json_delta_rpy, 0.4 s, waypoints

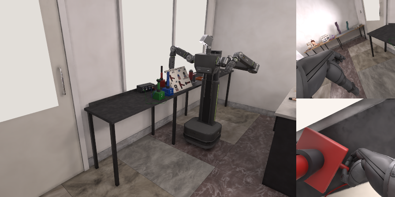R 187 -509 35, 81 21 -54, -45 -36 -82, 2, tips 14 29 90, 16 49 91, 6 38 52, -9 36 47, -18 35 43. L 378 350 351, 17 -30 -94, -98 -12 -14, 81, tips 13 10 103, 18 -89 104, 3 -90 105, -11 -90 102, -24 -88 86. Base. Camera 2250 989 743, -70 -63 -34, -66 75 -1

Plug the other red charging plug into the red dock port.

{"right": {"position": {"x": -0.1, "y": 0.9, "z": 0.8}, "rotation": {"roll": 0.0, "pitch": 0.0, "yaw": 0.1}, "grip": 0.14, "thumb": {"thumb_x": -1.1, "thumb_y": -7.3, "thumb_z": 0.9}, "index": {"index_x": -1.1, "index_y": 7.7, "index_z": 0.2}, "middle": {"middle_x": 0.0, "middle_y": 0.0, "middle_z": 2.0}, "ring": {"ring_x": 0.0, "ring_y": -1.0, "ring_z": 1.0}, "little": {"little_x": 0.6, "little_y": -0.8, "little_z": 0.6}}, "left": {"position": {"x": 0.0, "y": 0.1, "z": -0.2}, "rotation": {"roll": 0.0, "pitch": 0.1, "yaw": 0.0}}, "base": {"forward": 0.0, "left": 0.1, "turn_left": 0.0}}
